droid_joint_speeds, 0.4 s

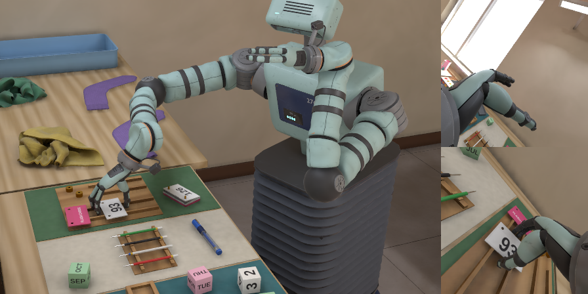R joints 84 50 -63 86 74 -97 108, 677 -185 18, 0 0 -100, 93 -37 0, 60, tips 12 3 104, 18 75 105, 3 76 105. L joints 85 24 -1 143 71 -136 162, 458 77 449, 52 -85 -1, -84 -51 -20, 81, tips 13 10 103, 18 -89 104, 3 -89 105. Torso joints 127. Base. Camera 1491 948 868, -66 -61 -44, -70 72 4

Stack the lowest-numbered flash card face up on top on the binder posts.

[0.00, 0.00, 0.00, 0.00, 0.00, 0.00, 0.00, 0.37, 0.000, 0.013, 0.000, 0.000, -0.012, 0.000, 0.000, -0.012, 0.000, 0.00, 0.00, 0.00, 0.00, 0.00, 0.00, 0.00, 0.00, 0.000, 0.000, 0.000, 0.000, 0.000, 0.000, 0.000, 0.000, 0.000, 0.000, 0.000, 0.000, 0.000]
